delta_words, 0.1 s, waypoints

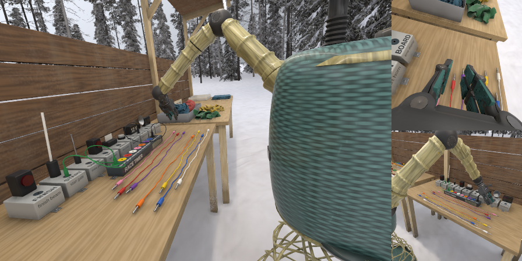R -171 228 1279, 19 72 67, 96 1 -28, 30. Base. Camera 368, -2 26 97, 100 9 0

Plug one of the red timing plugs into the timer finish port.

R right 10 down 54 near 4 tipaway 15 ccw 4 tipright 4 B500500500
